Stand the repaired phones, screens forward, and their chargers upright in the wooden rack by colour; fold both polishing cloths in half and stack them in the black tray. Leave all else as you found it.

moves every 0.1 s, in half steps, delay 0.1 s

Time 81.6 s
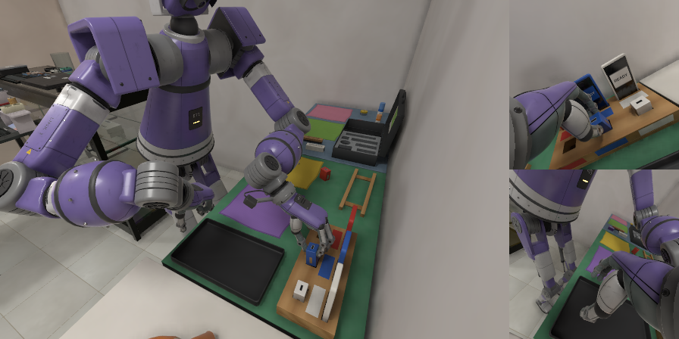C534 R459610360485599508546500589064t515508624i524586626m506587625r490541566e387572341 L533621343517597482412523543018t515470624i523437625m507436625r490458556e529581434

L503506490516500508500
L503508493512500506500
L502508496507500503500
L502510499
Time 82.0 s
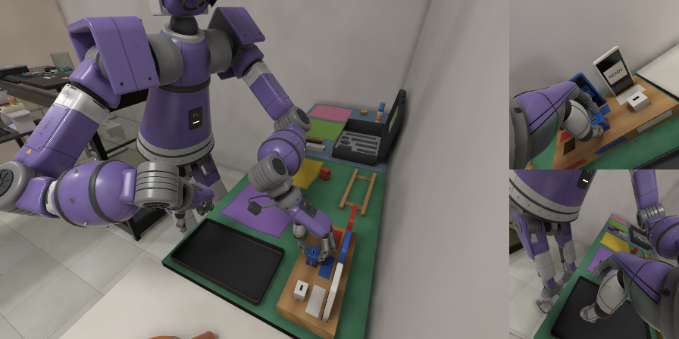C534 R459610360485599508546500589064t515508624i524586626m506587625r490541566e387572341 L533622342511599494412513545018t515470624i523437625m507436625r490458556e528578429

L502510499
L500512500t504472489m498515493r500499500
L499508498
hold
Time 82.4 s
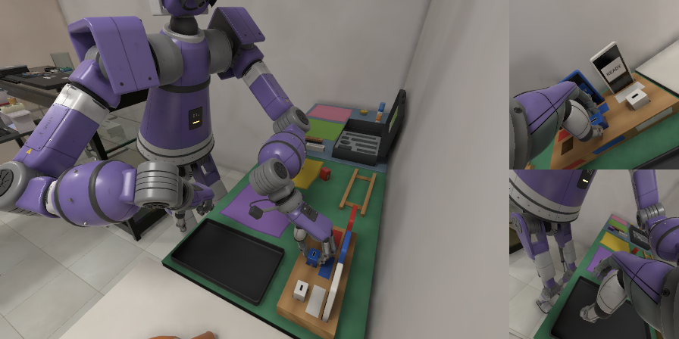C534 R459610360485599508546500589064t515508624i524586626m506587625r490541566e387572341 L533625342511599495412512545018t516470624i523437625m507437625r490457556e528578429

hold
L500500500
hold
Lt501486496i500507498m500507497
Lt499500500i500501500m500501500
Lt500501500i500499500m500499500
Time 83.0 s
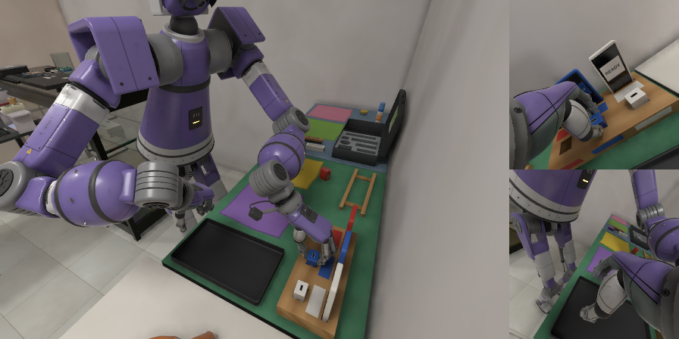C534 R459610360485599508546500589064t515508624i524586626m506587625r490541566e387572341 L533625342511599495412512545018t516470624i523436625m506437625r490457556e527578428

Lt500501500i499498500m500498500
Lt501501500i500497500m500498500
Lt500502500i500497500m500497500
Lt500506500i500495500m500495500r500502504
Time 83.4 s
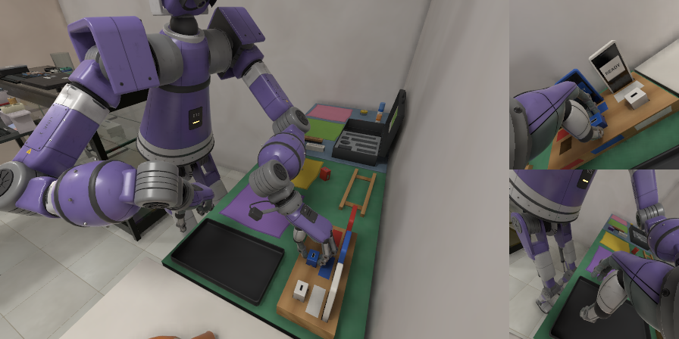C534 R459610360485599508546500589064t515508624i524586626m506587625r490541566e387572341 L533625342511599495412512545024t516473625i523434626m506434625r490457556e527578428

Lt499505500r500501505
Lt500503500i500498500r500501505
Lr500501505
L500494500r500501504
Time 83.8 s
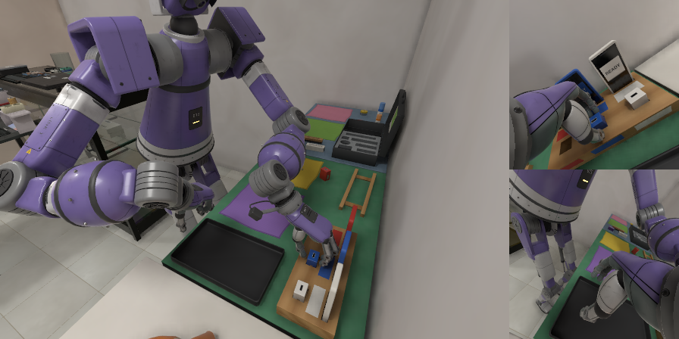C534 R459610360485599508546500589064t515508624i524586626m506587625r490541566e387572341 L533625342511599495412512545033t515478625i523429626m506430625r490458561e527578428

L500484500r500501504
L500474507500496500500t500504500i500495500m500495500
L502472516499486498500
L508474539499476498500
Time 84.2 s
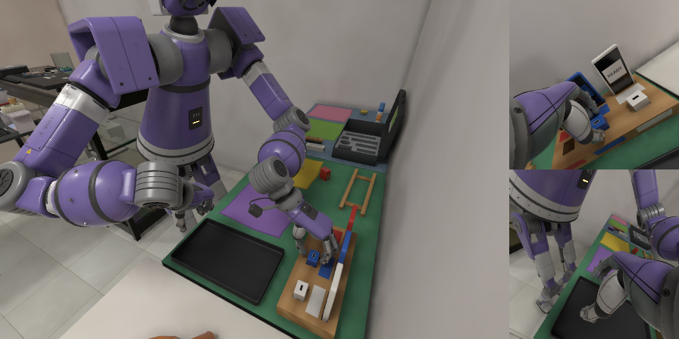C534 R459610360485599508546500589064t515508624i524586626m506587625r490541566e387572341 L533622342511599495411512544035t515478625i523428626m506428626r490459566e528578429

L515484568499468498500e513512532
L522492592498464497500e521516549
L525496603499464498500
L528496603500468500500
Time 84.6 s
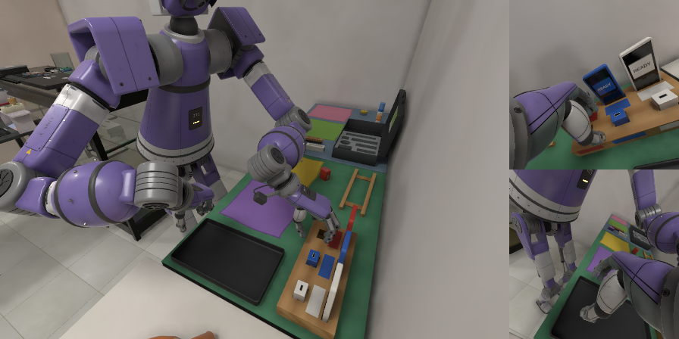C534 R459610360485599508546499589064t515508624i524586626m506587625r490541566e387572341 L536618355513599496404514525042t515481625i523425626m506425626r490459566e530580435

L529498605500470500500
L527500599502472499500
L521500576500480500500e471542558
L520500565500482500500e430566553
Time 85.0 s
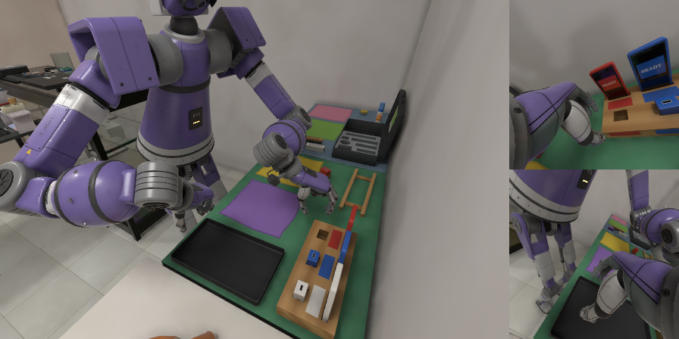C534 R459610360485599508546499589064t515508624i524586626m506587625r490541566e387572341 L542618376514599498401514504042t515481625i523425626m506425626r490459566e533584449

L519502568502482499500e420564553
L524500584502478499500e429548559
L529500598502476499500e441534565
L531502604502476499500e453524568
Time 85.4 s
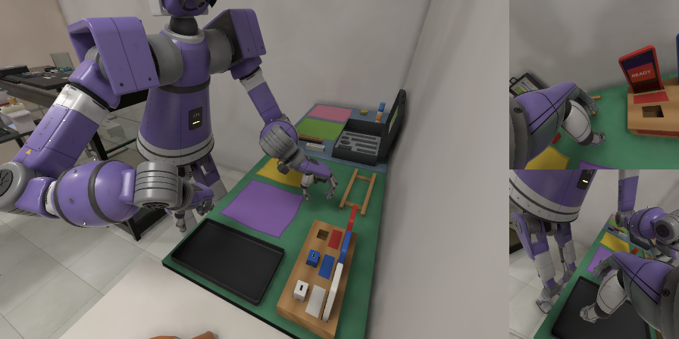C534 R459610360485599508546499589064t515508624i524586626m506587625r490541566e387572341 L546617391514599499401514490042t515482625i523424626m506425626r490459566e520595461

L533502607502476499500e463514571
L533502604502476499500e468508568
L534500601500476500500e456508559
L534502601500476500500e441512548
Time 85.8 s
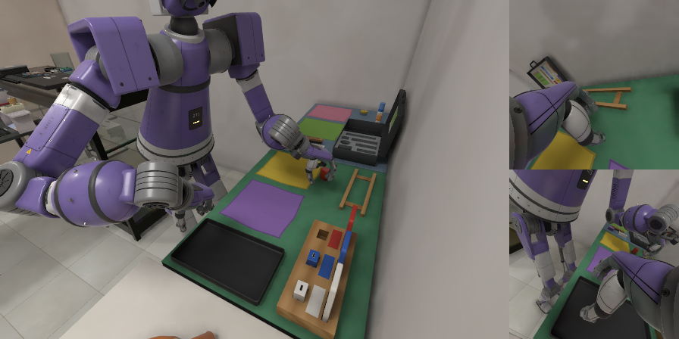C534 R459610360485599508546499589064t515508624i524586626m506587625r490541566e387572341 L553617413514599502405514473042t515482625i523424626m506425626r490459566e511599475

L531502601500476500500e432514532
L529504590503478500500e437512519
L526506577503480500500e446510504
L521508556503482500500e457508492
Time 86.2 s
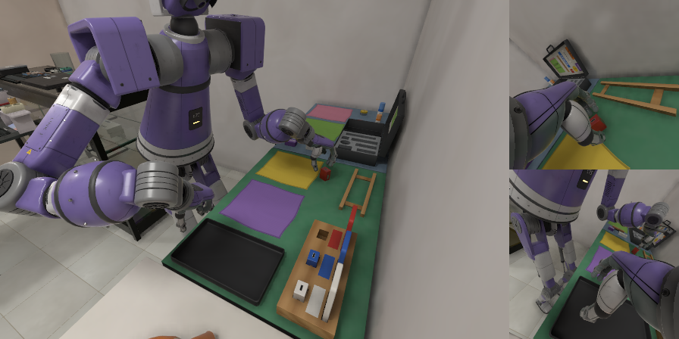C534 R459610360485599508546499589064t515508624i524586626m506587625r490541566e387573341 L559618434512599504410512458042t515482625i523424626m506425626r490459566e498602483

L514510539503486500500e468506486
L507504520503492500500e483504487
hold
L500500500
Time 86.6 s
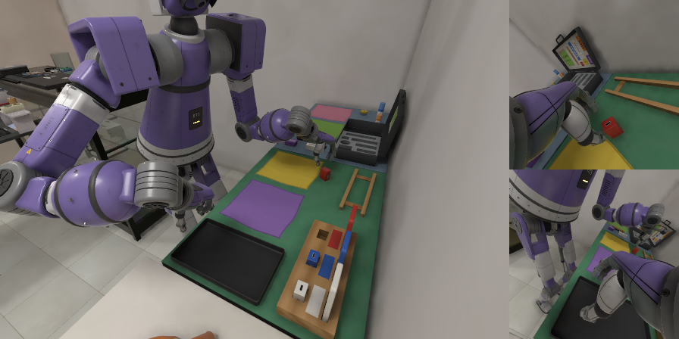C534 R459610360485599508546500589064t515508624i524586626m506587625r490541566e387572341 L562619443511599506415512449042t515482625i523424626m506425626r490459566e491603482

hold
L502504499
L507512493
L512522486
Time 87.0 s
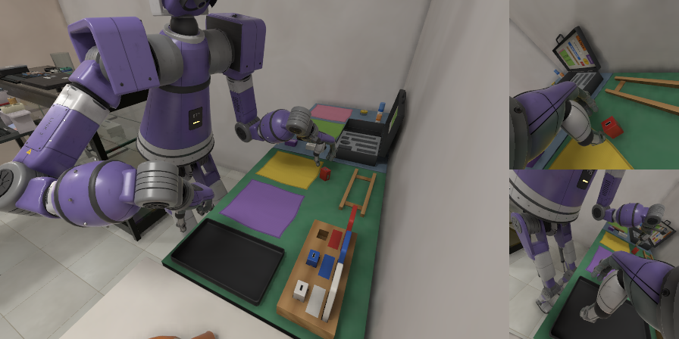C534 R459610360485599508546500589064t515508624i524586626m506587625r490541566e387572341 L562619443511599507415513449042t515482625i523424626m506425626r490459566e491603481

L511526485
L509526489
L504524495
L502522499
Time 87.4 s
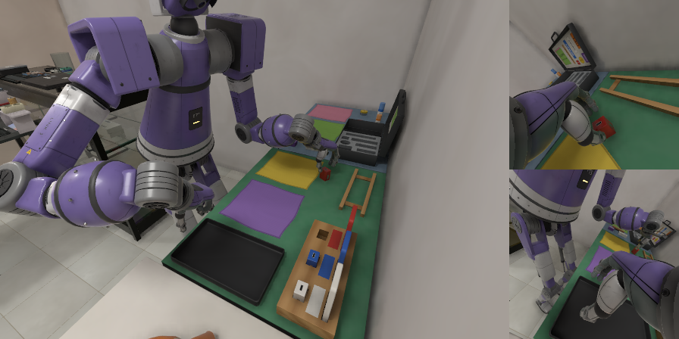C534 R459610360485599508546500589064t515508624i524586626m506587625r490541566e387572341 L565625440511599507415513449042t515482625i523424626m506425626r490459566e492603480

L500520500
L500516500t500495500i500504500m500504500
Lt500493500i500506500m500505500
Li500506500m500505500
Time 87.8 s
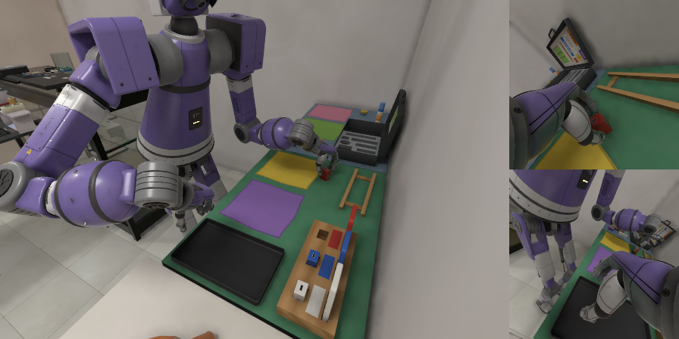C534 R459610360485599508546500589064t515508624i524586626m506587625r490541566e387572341 L565628440511599507415513449038t515479625i523427626m506427626r490459566e490603480

Lt500495500i500506500m500505500
Lt500495500i500506500m500505500
Lt499495500i500506500m500505500
Lt499495500i500506500m500505500
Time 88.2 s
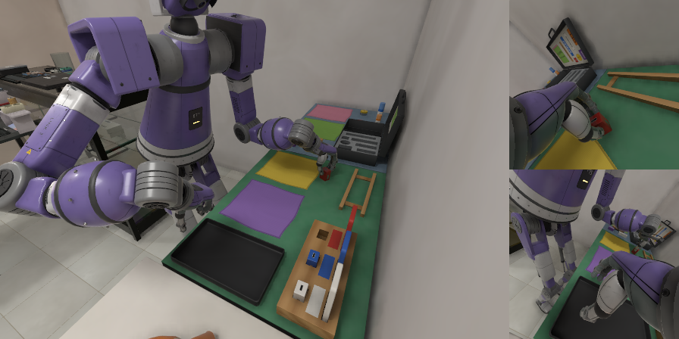C534 R459610360485599508546500589064t515508624i524586626m506587625r490541566e387572341 L565628440511599507415513449024t516472625i523434626m506433626r490459566e490603480

Lt500500499i500501500m500505500
L500498500t500497499i500503499m500501499
L500494500t501485495i499508497m500505497r500500498
L499486496t502474492i499512496m500509496r500500497
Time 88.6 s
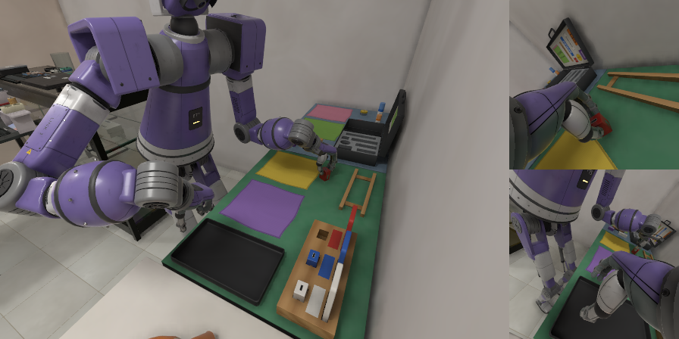C534 R459610360485599508546500589064t515508624i524586626m506587625r490541566e387572341 L565628440511599507415513449021t515473625i524437626m506436625r490459566e490603480

L495482479497506500500t504469489i498514495m500513495
L488480459496512498500t504471489i498514495r500500497
L481480440496518495500m499513494r500500497e504502485
L478480425495522494500i498515495e506502481
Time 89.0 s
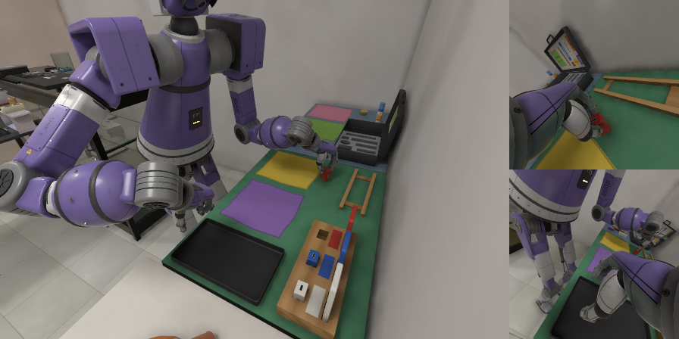C534 R459610360485599508546500589064t515508624i524586626m506587625r490541566e387572341 L563625434512599504412513454018t515470624i524437625m507436625r490459562e491604478

L474480410494526492500r500499497e504502475
L471480402493530493500
L470482403493532493500
L470482401491534491500r500499497e511500475
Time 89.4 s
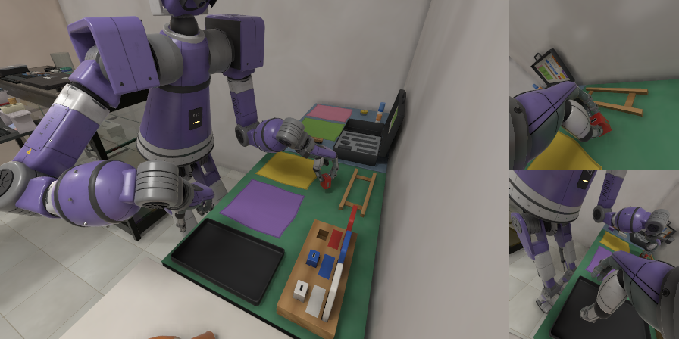C534 R459610360485599508546500589064t515508624i524586626m506587625r490541566e387572341 L558620415517598497406516471018t515470624i524437625m506436625r490458559e492604473

L470482401493534490500e534496483
L471482402493534490500e555492487
L472484404491536491500e554490486
L472486404491538491500e547490483
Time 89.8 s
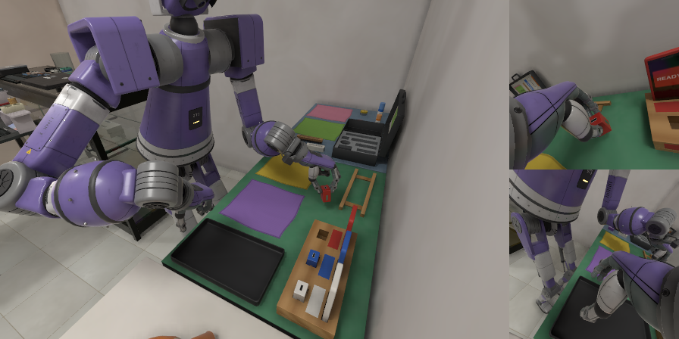C534 R459610360485599508546500589064t515508624i524586626m506587625r490541566e387572341 L552617394523597488403522494018t515470624i524437625m506436625r490458556e498603468

L474488406490540490500e536490481
L474490410490542490500e525492484
L478492425491538491500e519494489
L482496441491534491500
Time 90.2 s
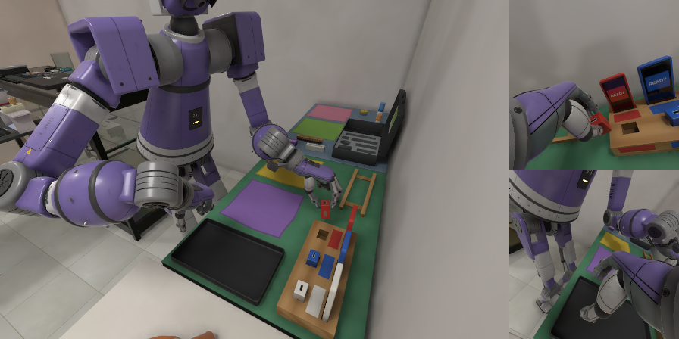C534 R459610360485599508546500589064t515508624i524586626m506587625r490541566e387572341 L546614374525594475407530520018t515470624i524437625m506436625r490458556e506601464

L487502458493530493500
L493506473494524495500
hold
L500502497499504498500
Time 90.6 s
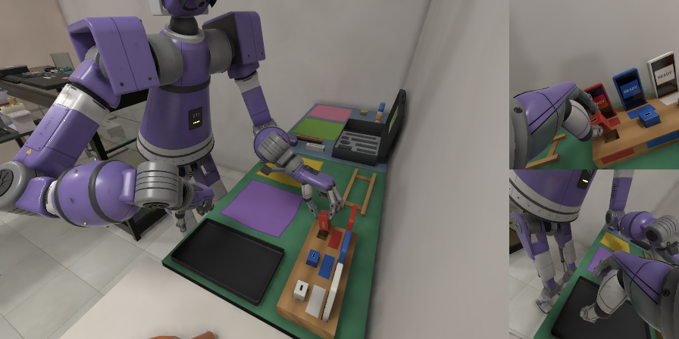C534 R459610360485599508546500589064t515508624i524586626m506587625r490541566e387572341 L544614366524591467414535536018t515470624i524437625m506436625r490458556e509600464

Lt505472489r500499499
L500500500
L500500500498500501500
L499504498498498501500
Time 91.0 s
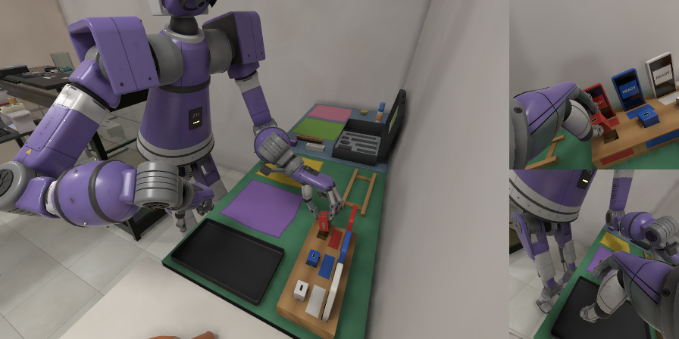C534 R459610360485599508546500589064t515508624i524586626m506587625r490541566e387572341 L544614366524591467414536537018t516470624i524437626m506436625r490457555e509600464

L498508497500496503500
L496510495500496503500
L499510496500496503500
L499512496500496503500
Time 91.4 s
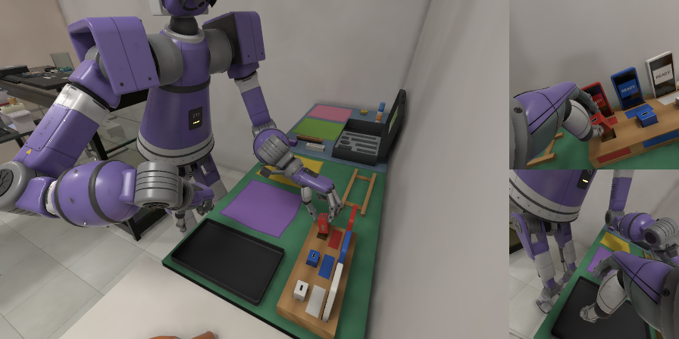C534 R459610360485599508546500589064t515508624i524586626m506587625r490541566e387572341 L543616365523591466413535535018t516470624i524437626m506436625r490457555e508600464

L498510497
L497510500500498500500
L498510501
L498508504
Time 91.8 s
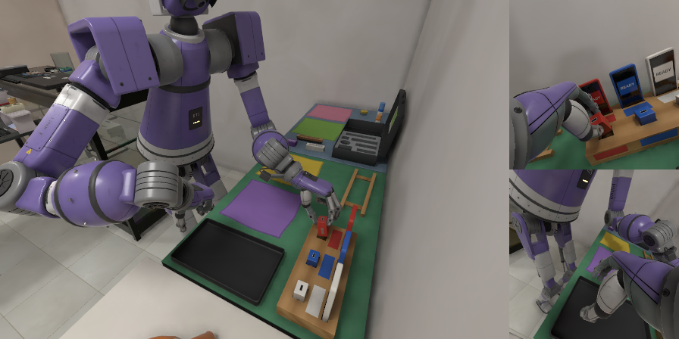C534 R459610360485599508546500589064t515508624i524586626m506587625r490541566e387572341 L543618365523592467412534533018t516470624i524437626m506436625r490457555e507601463

L497506507501500502500
L500504503507500503500
L502502496514502505500
L503504490517502507500e520492470
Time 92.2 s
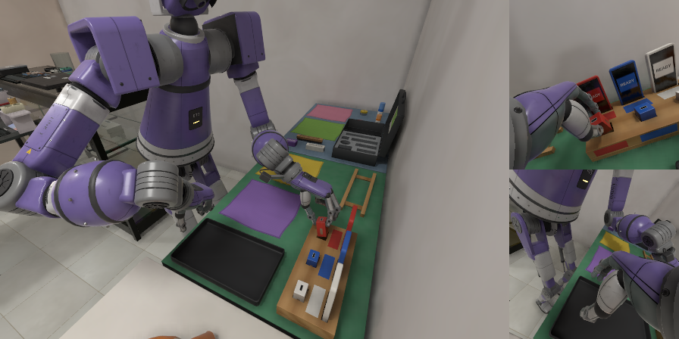C534 R459610360485599508546500589064t515508624i524586626m506587625r490541566e387572341 L543620365522593470411532534018t516470624i524437626m506436625r490457555e506601463

L503504490519502509500e534486468
L505504489521502509500e540482466
L506504491521502509500e530482466
L505506489519502509500
